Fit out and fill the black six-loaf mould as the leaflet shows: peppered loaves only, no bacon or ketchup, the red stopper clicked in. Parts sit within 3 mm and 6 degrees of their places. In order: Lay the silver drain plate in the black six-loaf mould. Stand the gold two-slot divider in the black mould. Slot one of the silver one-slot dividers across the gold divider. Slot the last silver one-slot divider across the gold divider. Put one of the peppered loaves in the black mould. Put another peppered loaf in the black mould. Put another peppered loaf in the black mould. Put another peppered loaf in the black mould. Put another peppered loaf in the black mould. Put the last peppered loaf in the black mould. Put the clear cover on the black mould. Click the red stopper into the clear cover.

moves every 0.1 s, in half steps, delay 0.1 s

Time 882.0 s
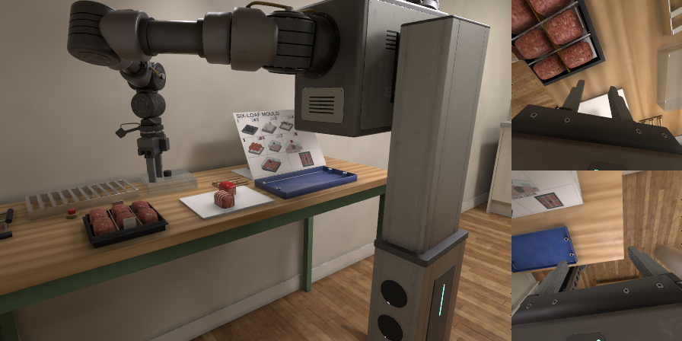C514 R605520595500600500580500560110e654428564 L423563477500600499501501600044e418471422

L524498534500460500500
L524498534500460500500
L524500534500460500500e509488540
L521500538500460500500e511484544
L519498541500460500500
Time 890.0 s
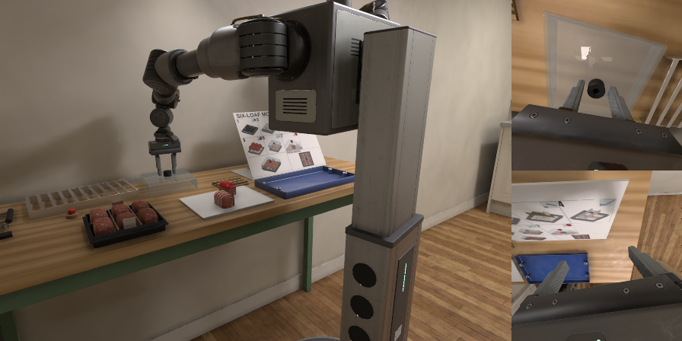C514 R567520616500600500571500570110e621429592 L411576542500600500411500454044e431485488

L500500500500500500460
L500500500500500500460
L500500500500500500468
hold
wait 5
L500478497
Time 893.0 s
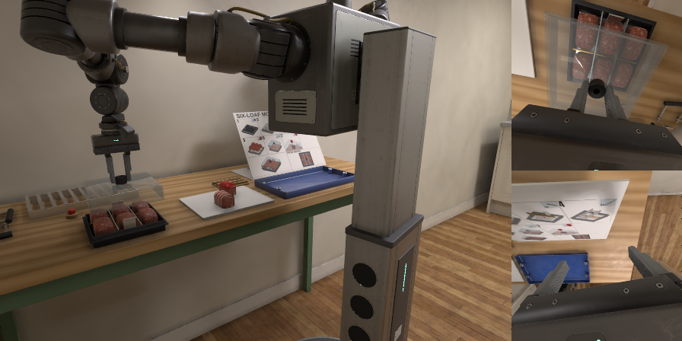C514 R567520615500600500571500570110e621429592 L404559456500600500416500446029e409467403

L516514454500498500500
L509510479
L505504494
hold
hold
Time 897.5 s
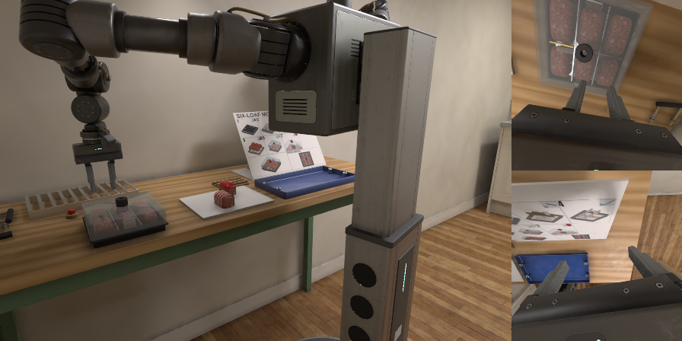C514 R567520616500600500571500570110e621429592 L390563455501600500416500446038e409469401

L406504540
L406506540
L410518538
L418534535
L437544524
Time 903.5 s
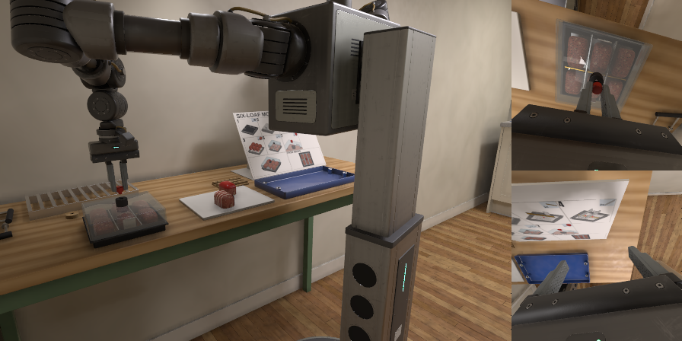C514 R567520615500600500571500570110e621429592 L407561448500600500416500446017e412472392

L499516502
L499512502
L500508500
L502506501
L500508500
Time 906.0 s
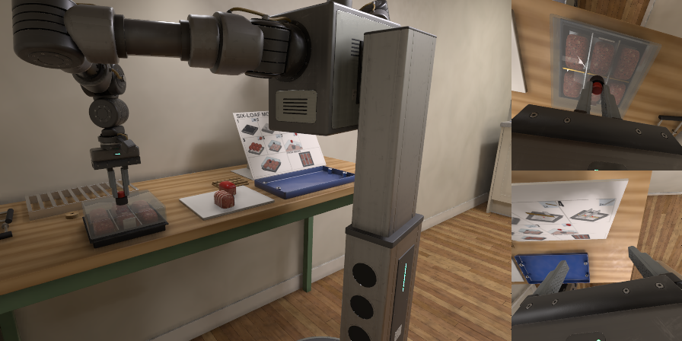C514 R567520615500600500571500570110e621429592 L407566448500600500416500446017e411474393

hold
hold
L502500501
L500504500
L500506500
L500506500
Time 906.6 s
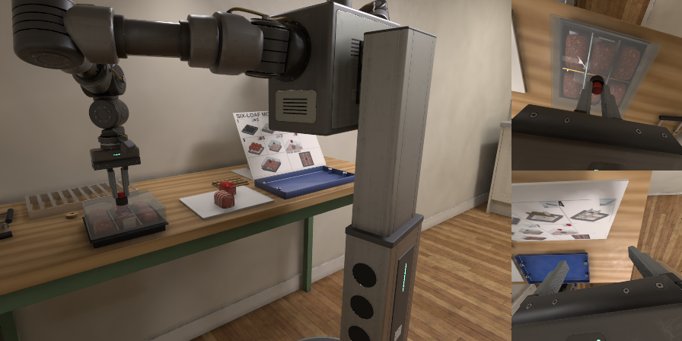C514 R567520615500600500571500570110e621429592 L407566448500600500416500446017e411474393

hold
hold
L500502500500500500533
hold
hold
hold
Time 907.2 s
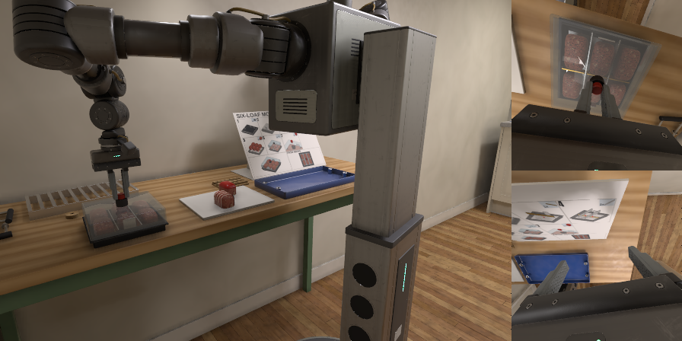C514 R567520615500600500571500570110e621429592 L407567448500600500416500446018e411474393

L500500500
hold
hold
hold
L500488500
L500470500
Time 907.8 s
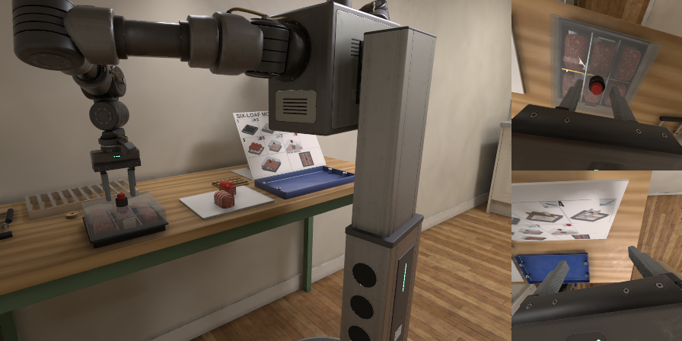C514 R567520615500600500571500570110e621429592 L407567448500600500416500446050e411474393

L500450500
L501434498e506464489
L501430498e507458495
L501444498e506462499
L500466500e503472505
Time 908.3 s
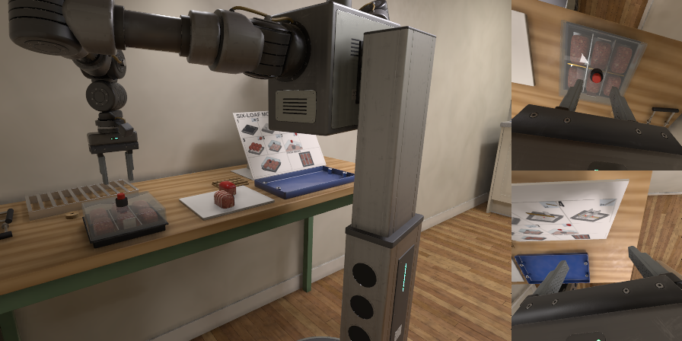C514 R567520615500600500571500570110e621429592 L407554448500600501416500446050e413468391

hold
L500496500
hold
hold
hold
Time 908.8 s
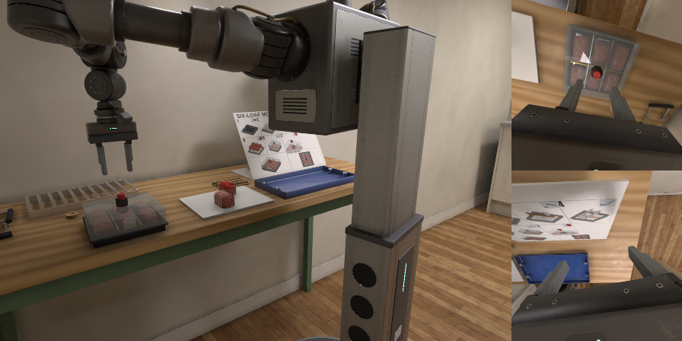C514 R567520615500600500571500570110e621429592 L407549448500600500416500446050e413464391

hold
hold
L500502500
hold
hold
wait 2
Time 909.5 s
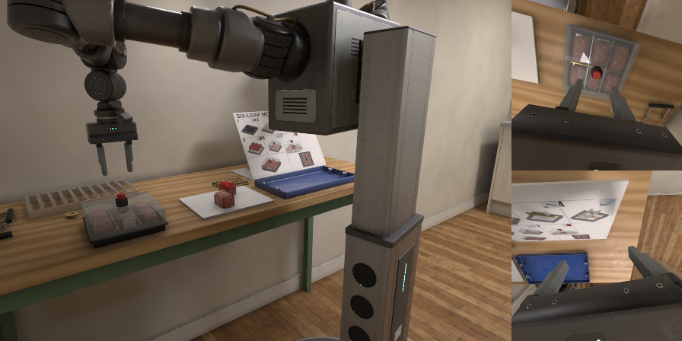C514 R567520615500600500571500570110e621429592 L407550448500600500416500446050e413464391

hold
hold
hold
hold
hold
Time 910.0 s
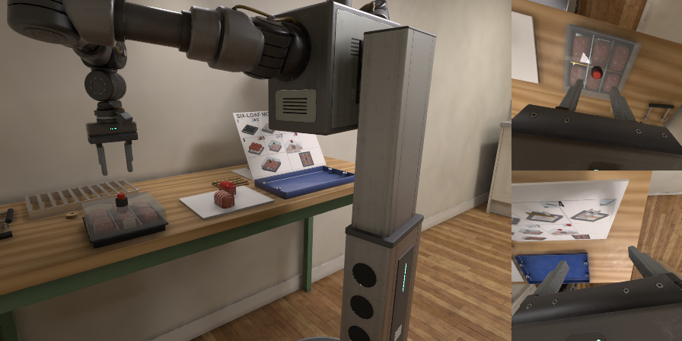C514 R567520615500600500571500570110e621429592 L407550448500600500416500446050e413464391

done
